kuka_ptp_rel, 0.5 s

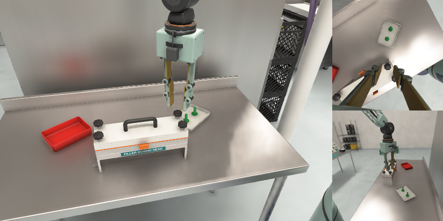R joints 45 21 116 -1 44 85, 468 -447 1051, -1 0 -100, -77 64 1, 45. Torso joints 80. Base. Camera 674 234 1505, -19 -80 -57, -97 23 1

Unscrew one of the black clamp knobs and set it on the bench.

PTP_REL {A1 0.02, A2 0.02, A3 0.25, A4 -0.02, A5 -0.49, A6 0.12}
